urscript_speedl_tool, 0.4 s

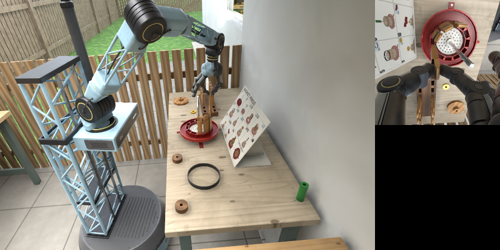R 97 545 1177, -8 100 -1, -100 -8 -5, 3, tips 0 -15 175, 30 94 176, 0 11 178, -30 94 176. Base. Camera 829, -3 54 84, 100 6 0

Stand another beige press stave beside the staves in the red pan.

speedl(in_tool([-0.002, -0.014, 0.187, 0.00, 0.00, 0.00]), a=5)
rq_move(255)
set_thumb([0.000, 0.000, 0.000])
set_index([0.000, 0.000, 0.000])
set_middle([0.000, 0.000, 0.000])
set_ring([0.000, 0.000, 0.000])
set_base([0.000, 0.000, 0.000])
